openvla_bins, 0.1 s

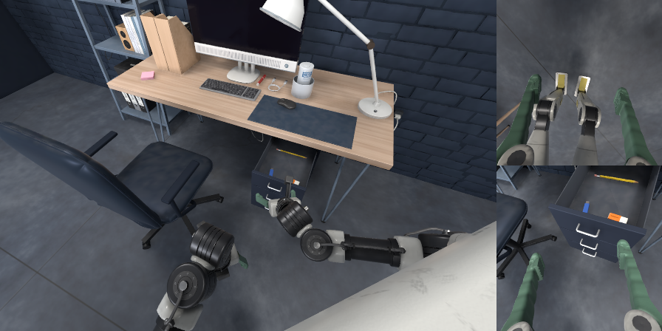R 108 120 826, -8 -10 99, 99 -9 7, 124. L -77 326 646, 0 63 78, 93 -28 23, 124. Camera 1071, 0 -63 -78

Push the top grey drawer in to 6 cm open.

129 130 130 128 128 128 255 128 130 129 128 128 128 255
